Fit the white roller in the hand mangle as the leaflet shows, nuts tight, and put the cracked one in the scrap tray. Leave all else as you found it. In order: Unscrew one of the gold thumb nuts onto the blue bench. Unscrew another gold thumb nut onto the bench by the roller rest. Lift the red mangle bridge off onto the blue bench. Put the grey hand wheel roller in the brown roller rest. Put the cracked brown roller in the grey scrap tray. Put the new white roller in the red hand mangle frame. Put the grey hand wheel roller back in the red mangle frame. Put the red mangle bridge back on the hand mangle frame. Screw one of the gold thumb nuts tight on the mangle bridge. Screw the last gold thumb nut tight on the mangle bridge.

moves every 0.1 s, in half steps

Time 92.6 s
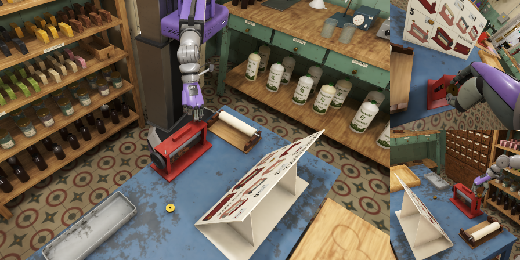C546 R503675444498600504528504404021t516529621i524566623m506565623r492528566l483530557e497620493

R501498502501390497500
R501498502501388497500
R501498502500388496500t500516494m500488495r500501498
R501498502503388496500
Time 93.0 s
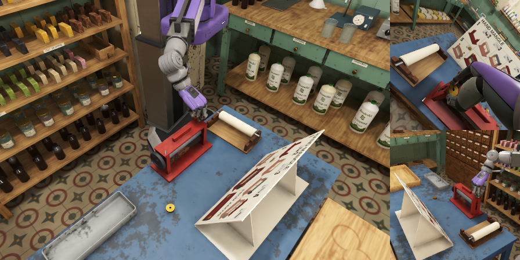C546 R503675444496600501589504455022t515528621i524565623m506565623r492529565l483531556e484621480

R500498500504388498500
R498498501504388498500
R499496503504390498500
R498494501504388498500
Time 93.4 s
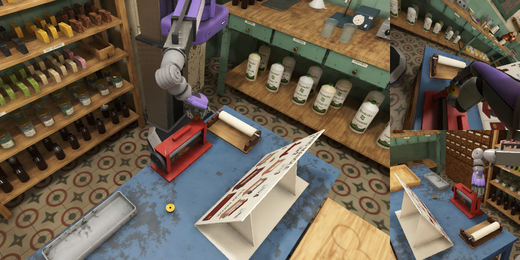C546 R503675444496600498594504535022t515528621i524565623m506565623r492529564l483531556e483621459

R500492500502390499500
R500492500502426499500
R500494500504470500500
Rt501516495i499493498m500490496
